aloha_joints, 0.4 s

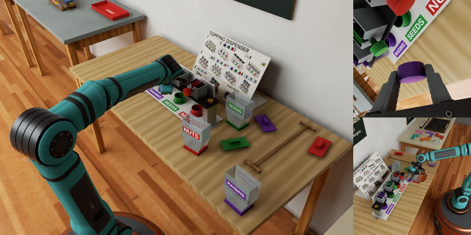R joints -24 -13 118 33 49 -141, 534 314 212, 25 57 -79, -43 -66 -61, 38. Base. Camera -52 -683 1000, 41 65 -64, 83 -56 -4
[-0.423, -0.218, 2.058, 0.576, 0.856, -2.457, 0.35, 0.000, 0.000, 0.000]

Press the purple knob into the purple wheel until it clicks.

[-0.728, -0.210, 2.051, 0.114, 0.565, -2.116, 0.26, 0.000, 0.000, 0.000]
